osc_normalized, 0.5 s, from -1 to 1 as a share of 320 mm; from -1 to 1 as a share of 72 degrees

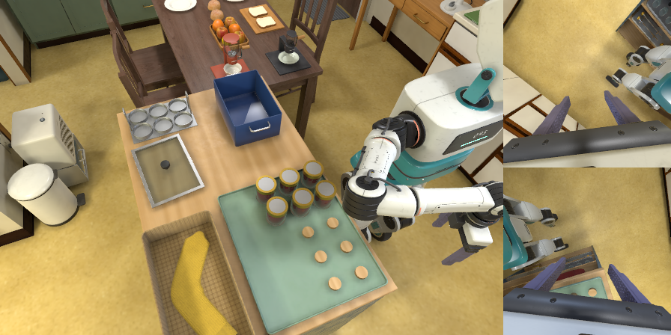R 351 -200 180, 0 0 -100, 89 -45 0, 104. L 324 330 178, -1 0 -100, -64 -77 1, 84. Base. Camera 477 -850 1068, -53 22 -82, 37 93 0

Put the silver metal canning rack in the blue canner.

[0.000, 0.000, 0.000, 0.000, 0.000, 0.000, -0.63, 0.000, 0.000, 0.000, 0.000, 0.000, 0.000, -0.31, -0.337, 0.001, -0.005]
